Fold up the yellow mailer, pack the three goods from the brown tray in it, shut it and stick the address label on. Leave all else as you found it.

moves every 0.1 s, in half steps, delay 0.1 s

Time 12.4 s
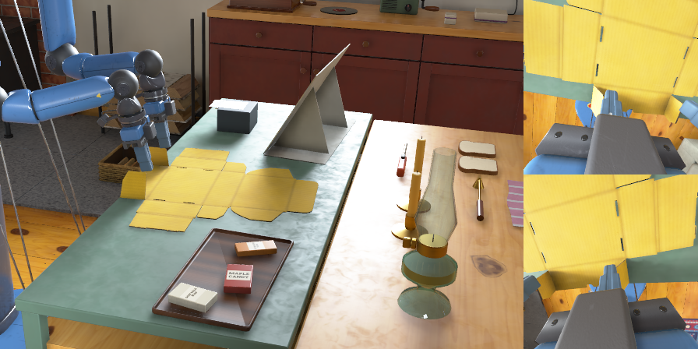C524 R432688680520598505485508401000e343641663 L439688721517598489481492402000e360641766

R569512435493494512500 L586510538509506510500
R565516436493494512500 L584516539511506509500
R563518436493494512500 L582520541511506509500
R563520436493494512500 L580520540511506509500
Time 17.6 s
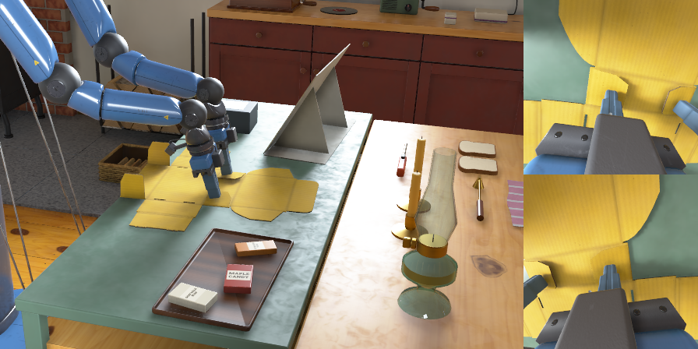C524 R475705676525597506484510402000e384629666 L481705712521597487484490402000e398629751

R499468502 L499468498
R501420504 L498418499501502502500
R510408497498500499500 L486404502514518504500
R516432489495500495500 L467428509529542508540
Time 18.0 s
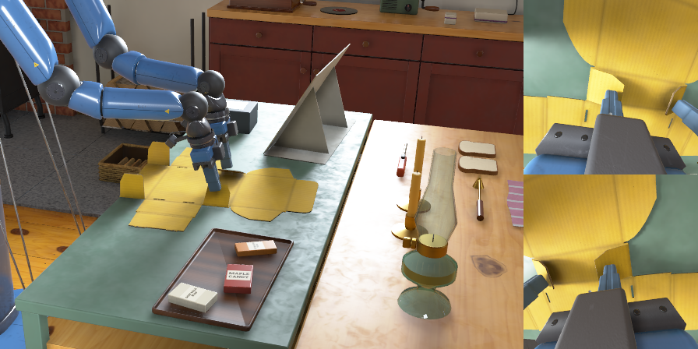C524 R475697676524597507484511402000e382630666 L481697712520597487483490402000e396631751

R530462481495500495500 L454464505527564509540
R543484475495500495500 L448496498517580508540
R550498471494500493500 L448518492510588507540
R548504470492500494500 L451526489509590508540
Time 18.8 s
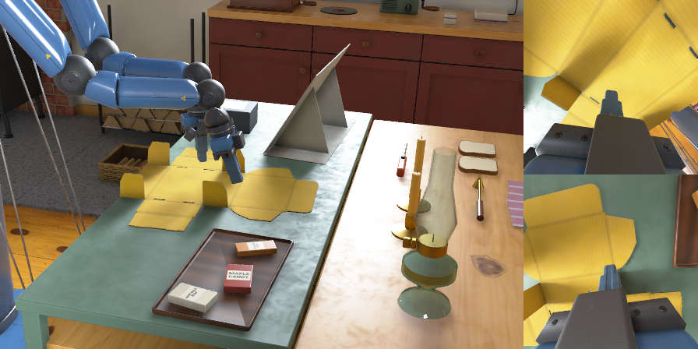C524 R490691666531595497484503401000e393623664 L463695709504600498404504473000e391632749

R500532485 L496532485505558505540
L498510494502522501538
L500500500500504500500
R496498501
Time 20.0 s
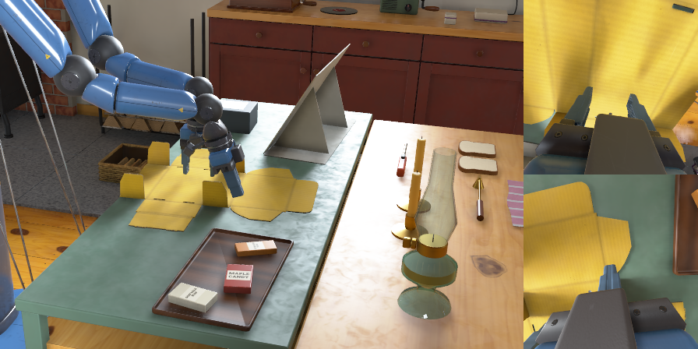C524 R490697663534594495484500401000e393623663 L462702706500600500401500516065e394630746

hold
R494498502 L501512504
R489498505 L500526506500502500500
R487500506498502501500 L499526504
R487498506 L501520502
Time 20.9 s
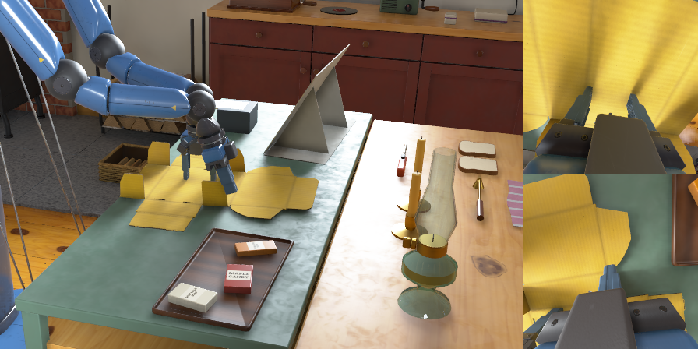C524 R486695664535594494483500401000e387627664 L462707707500600500401500517065e396629746

R472484504
R464480506
R457482508
R448488508501500504500
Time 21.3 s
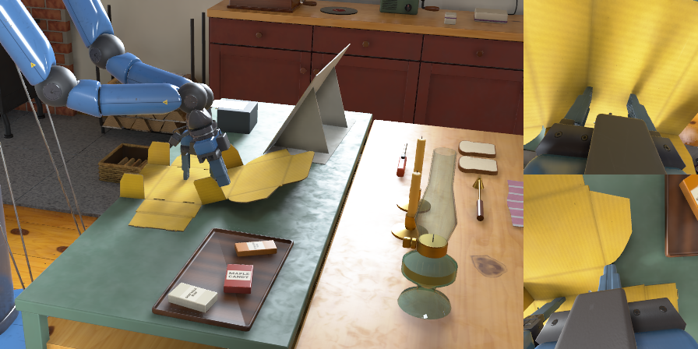C524 R481690665535593494483500401000e381630664 L462707707500600500402500517065e396629746

R446496509
R446506509
R446514509
R448516508
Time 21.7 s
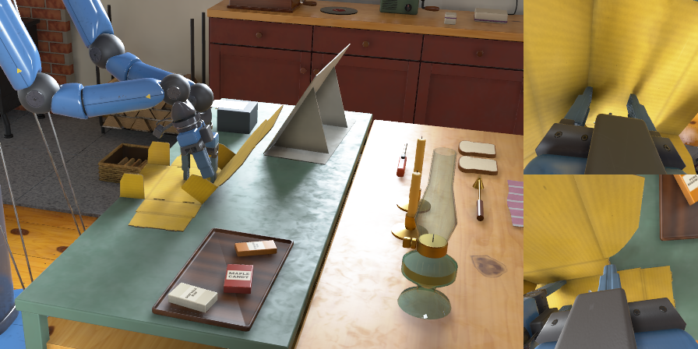C524 R470687667536593494483500401000e370635664 L462707707500600500402500517065e396629746

R460500507
R474478510499496504526
R460474526496474509500
R436486545494450516500
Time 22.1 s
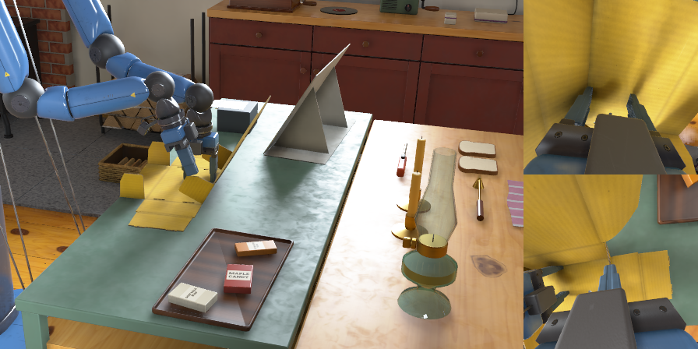C524 R461685669534594494484500401000e362638664 L462707707500600500402500517065e396629746

R425500551493440519500
R423512551493438519500
R424524549493438521500
R423530545493438521500
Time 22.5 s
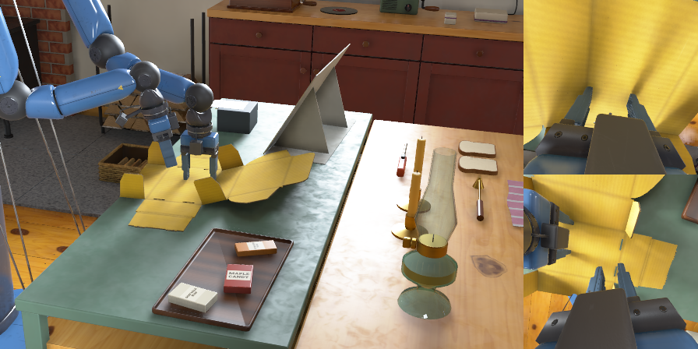C524 R444684679524597501526495404026e353640665 L462707707500600500402500517065e396629746

R423534543495438518500
R425534542495438518500
R425534542493438519500
R425534542493438519500
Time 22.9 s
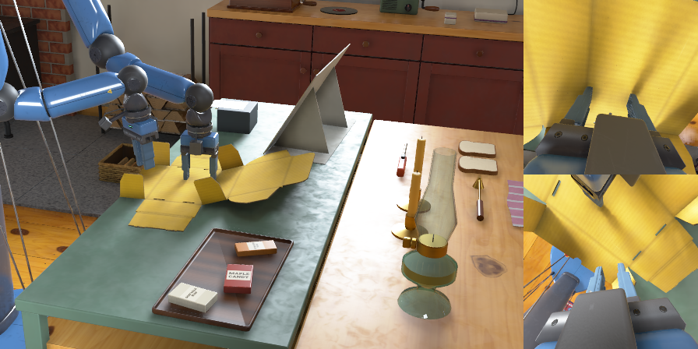C524 R427690689508600504568497427026e346641664 L462707707500600500402500517065e396629746

R424534540493438521500
R431530536495444518500
R459520522497466511500
hold
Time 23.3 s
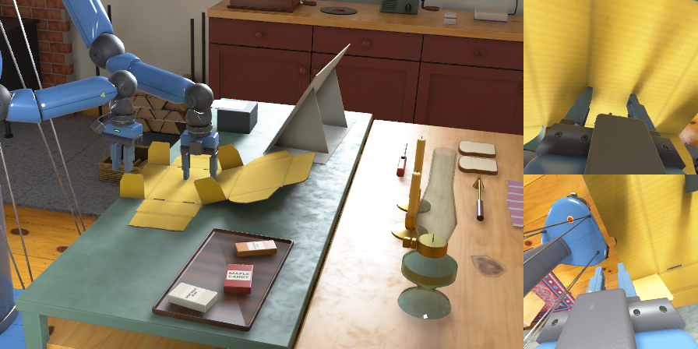C524 R410697698494600498593505465026e342641664 L462707707500600500402500517065e396629746

hold
R504500499
R504504501499498496500
R507522502498494478500 L497524503
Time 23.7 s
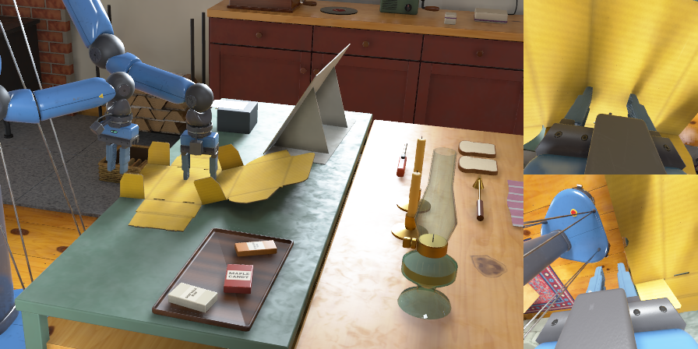C524 R408698698493600498595506469026e341641663 L462707707500600500402500517065e396629746

R507540504496490457500 L497526503
R507546504493486448500
R509544504493486448500
R511536501495488460500
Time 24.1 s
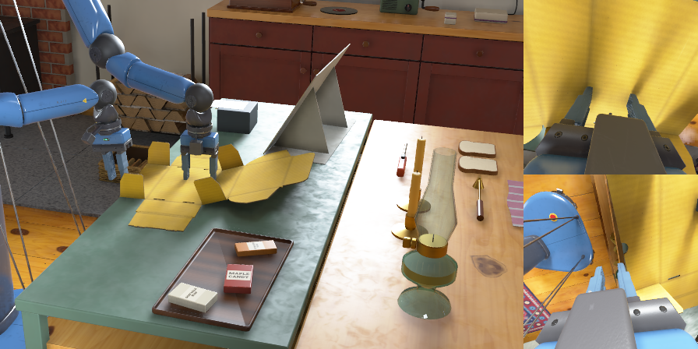C524 R408705699520598494595480477026e332640658 L462707707500600500402500517065e396629746

R510528499495490476500
R516518498496494487500
R518506497498498492500
R514492498500500494500
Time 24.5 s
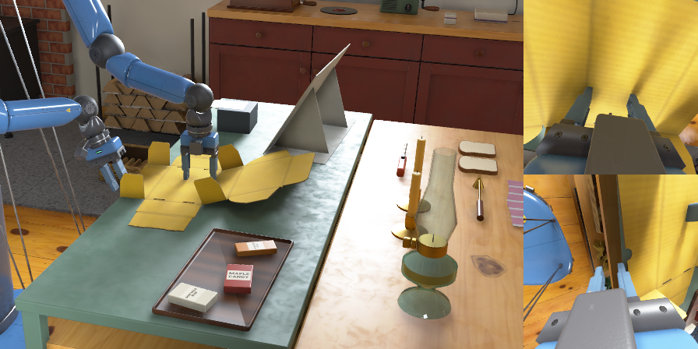C524 R410711699541591493590459485026e328640653 L462707707500600500402500517065e396629746

R510484497500500492500 L495526504
R510478497497500490500
R514474498497500488500
R520470496498500486500
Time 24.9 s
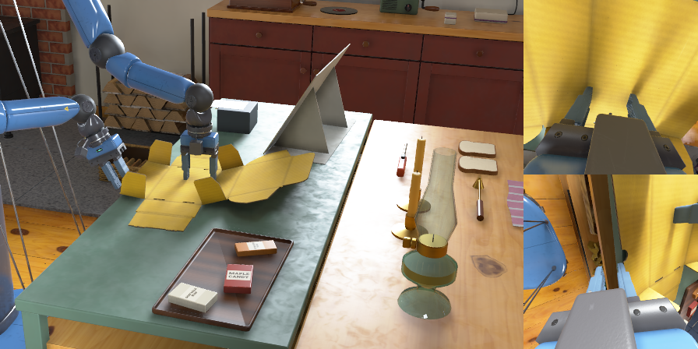C524 R412708699546588492587453485026e327640652 L462707707500600500402500517065e396629746

R526468495498500486500
R532468495498500486500
R538470495499500488500
R544472494
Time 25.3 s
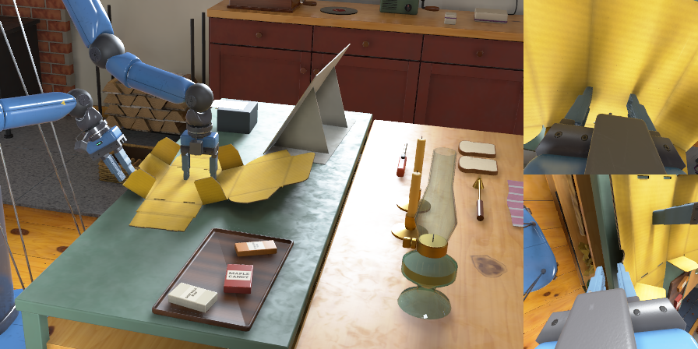C524 R415702698554584491582445486025e326639651 L462707707500600500401500517065e396629746

R552476492
R560482491
R564482490
R554476491
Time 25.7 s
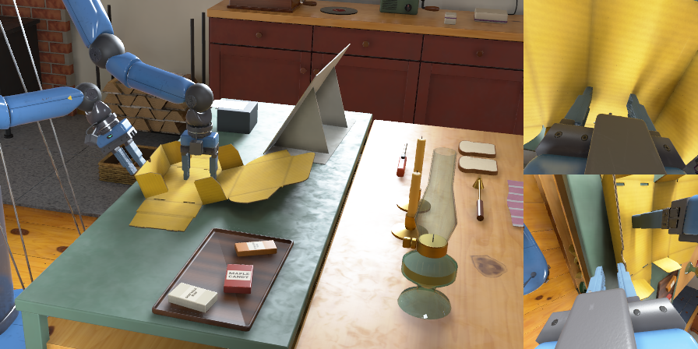C524 R424696697557582491581443486026e328640654 L462707707500600500401500517065e396629746

R542466494
R534470496
R535480498502502499490
R530498502505502526500 L490532509
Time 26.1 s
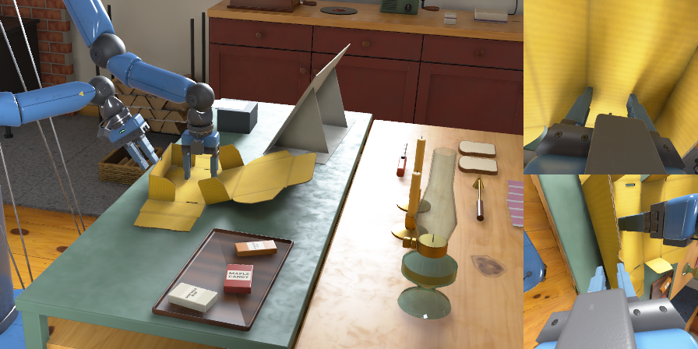C524 R432692695555583490582444486024e332641658 L463706706500600500401500517064e397629745

R523508506511500553500
R505524505513500569500
R497524503511500568486
R496522499506500544500
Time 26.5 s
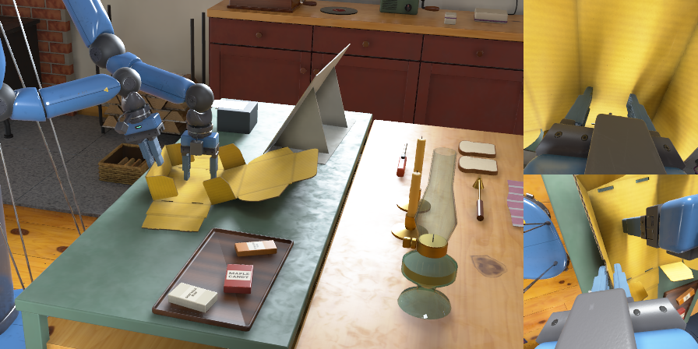C524 R435692695524597496595475483014e347640666 L462707706500600499401500517064e396629745

R498512499503500518500
hold
R494514500
R494520500
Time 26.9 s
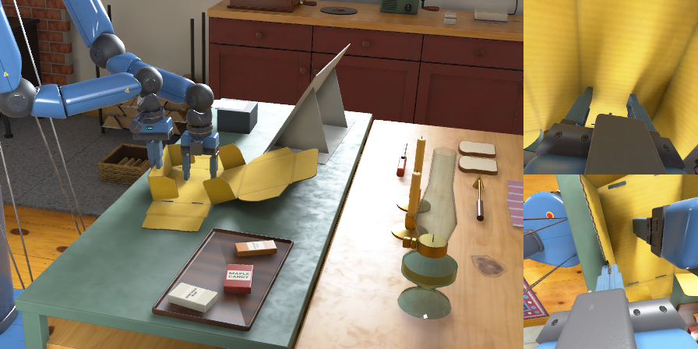C524 R435693695508600499599492485004e356639668 L462707706500600500401500517064e396629745

R494528500
hold
hold
hold
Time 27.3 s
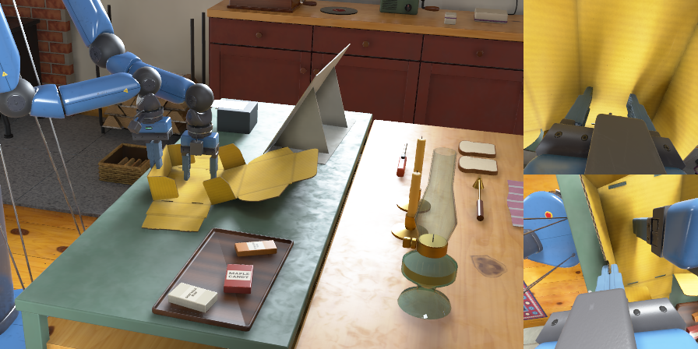C524 R435693695509600499599491486004e356639668 L462707706500600500401500517064e396628745

R498516499 L492514509
R499504498 L494500508
R499498498 L504484505
R498494499 L518468499499500498506
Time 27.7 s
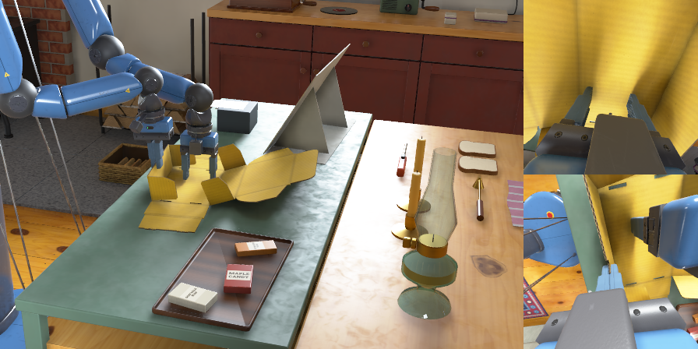C524 R435693695507600499599493485003e356639669 L462707707500600500401500517065e395630746

R496492501 L534460503
L546464514
R498500501 L551468519
L553470518
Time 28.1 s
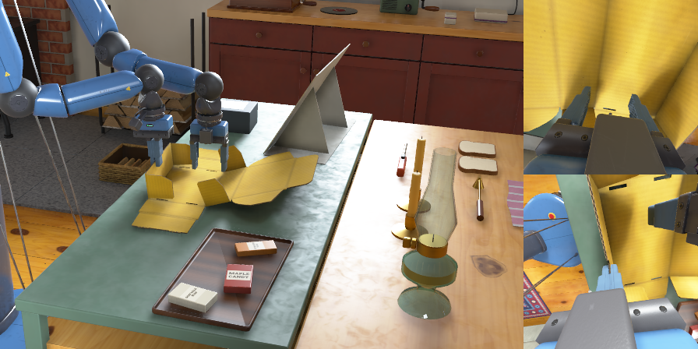C524 R435692695506600499598494483003e357639669 L470699709501600500401501517071e399627746

R500510500 L553470518
R500516500 L549470519
L530482510
hold
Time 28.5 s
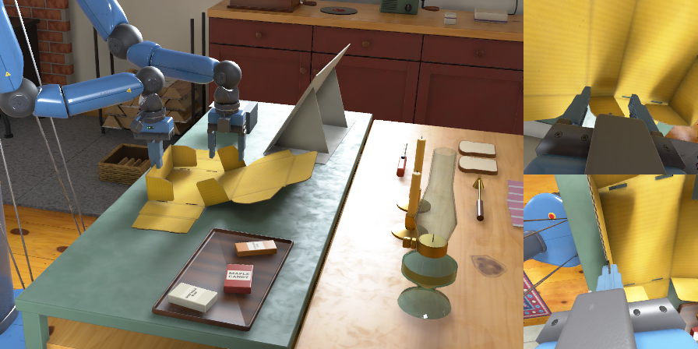C524 R435693695505600499598494483003e357639669 L481692713500600500401500517071e408622745

hold
L500500500
hold
R498508499 L502500501
R500512500 L508500512501500502500
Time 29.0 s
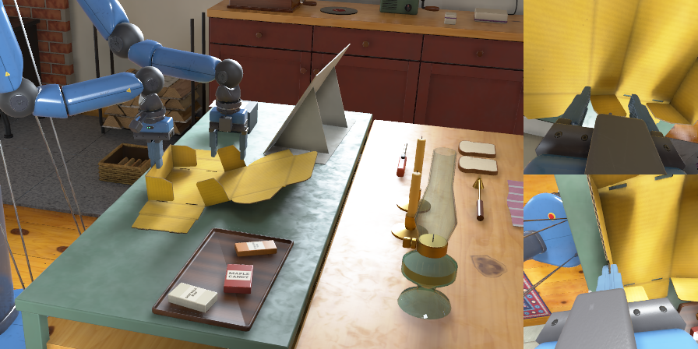C524 R435693695506600499598494483003e357639669 L481692713500600500401501517071e409621745

R500514500 L516500527501500504500
R504516499 L516500535502500506500
R506516498 L508502535502500506500
L486504525
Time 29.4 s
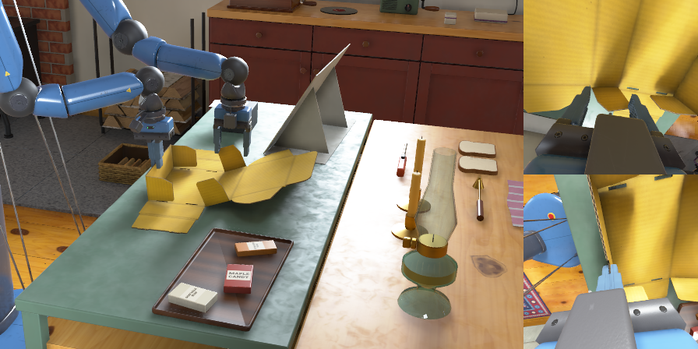C524 R435693695506600499598494483003e357639669 L484692719498600501401497517071e412619746

R504516499 L470502513
L459494508
L452486507
L446490509
